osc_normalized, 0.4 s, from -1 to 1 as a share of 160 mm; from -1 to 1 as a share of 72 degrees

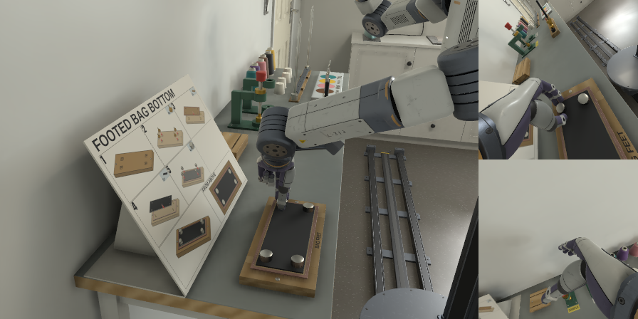R 544 -362 459, 49 66 -57, 75 -65 -11, 96, tips 15 -12 123, 21 106 124, 4 106 125, -13 107 122, -28 104 102. L 526 242 43, -1 1 -100, 4 100 1, 25, tips 14 -27 124, 24 -67 125, 7 -67 125, -10 -41 60, -22 -40 54. Base. Camera 576 1036 515, 5 -90 -43, -100 -6 2

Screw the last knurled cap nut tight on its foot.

[0.000, 0.000, 0.000, 0.000, 0.000, 0.000, -1.00, 0.000, 0.000, 0.000, 0.000, 0.000, 0.000, 0.000, 0.000, 0.000, 0.000, 0.000, 0.000, 0.000, 0.000, 0.000, -0.003, 0.002, 0.004, -0.003, 0.000, 0.360, 0.48, 0.000, 0.000, 0.000, 0.000, 0.000, 0.000, 0.000, 0.000, 0.000, 0.001, -0.001, 0.016, -0.003, 0.002, 0.017, 0.000, 0.000, 0.000]
